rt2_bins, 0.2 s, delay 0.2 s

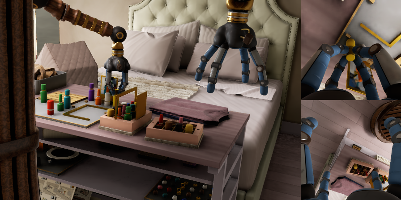R 414 -502 326, 0 0 -100, 0 100 0, 195, tips 0 -110 179, 109 0 179, 0 109 179, -109 0 179. L 723 272 95, 0 0 -100, -100 -7 0, 21, tips 0 19 179, 20 0 180, 0 -21 179, -19 0 180. Base. Camera -594 -1002 553, 76 60 -26, 63 -77 6

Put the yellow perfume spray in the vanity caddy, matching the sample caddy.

0 128 128 128 128 128 128 0 128 128 128 128 128 128 128 128 128 128 128 128 128 128 147 128 128 128 251 128 119 124 114 128 121 128 140 121 142 128 121 128 128 128
